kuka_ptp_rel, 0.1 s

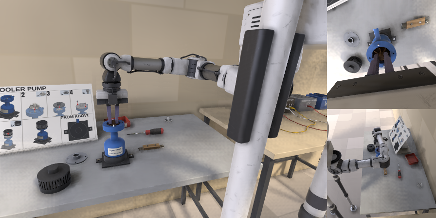R joints 8 92 -86 106 -87 93 -79, 587 344 177, 0 0 -100, -5 -100 0, 15. Torso joints 684. Base. Camera -93 407 441, 88 -36 -31, -36 -93 4

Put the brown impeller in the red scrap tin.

PTP_REL {A1 -0.03, A2 0.25, A3 0.63, A4 -0.08, A5 0.41, A6 0.54, A7 0.00}
GRIP(0.0)
SET_torso({t1 1.4})
